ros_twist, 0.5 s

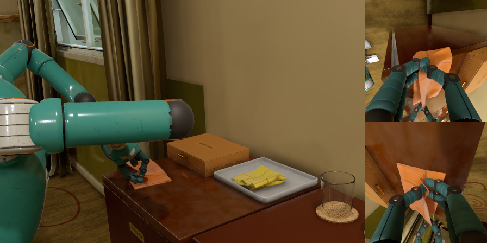R 443 57 32, 44 21 -87, -90 9 -43, 0, tips 0 -5 145, 12 6 147, -12 2 145. L 466 247 30, 40 -21 -89, 90 -9 42, 0, tips 0 -2 143, 12 0 144, -12 -5 147. Base. Camera -34 -1065 520, 48 84 -26, 86 -51 -7

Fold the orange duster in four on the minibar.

right_twist: {linear: {x: 0.000, y: 0.000, z: 0.000}, angular: {x: 0.00, y: 0.00, z: 0.00}}
right_gripper: {position: 0.028}
right_thumb: {thumb_x: 0.000, thumb_y: -0.055, thumb_z: 0.016}
right_index: {index_x: 0.000, index_y: 0.050, index_z: 0.010}
right_middle: {middle_x: 0.000, middle_y: 0.048, middle_z: 0.011}
left_twist: {linear: {x: 0.000, y: 0.000, z: 0.000}, angular: {x: 0.00, y: 0.00, z: 0.00}}
left_gripper: {position: 0.033}
left_thumb: {thumb_x: 0.000, thumb_y: 0.062, thumb_z: 0.014}
left_index: {index_x: 0.000, index_y: -0.047, index_z: 0.010}
left_middle: {middle_x: 0.000, middle_y: -0.048, middle_z: 0.010}
cmd_vel: {linear: {x: 0.000, y: 0.000}, angular: {z: 0.000}}
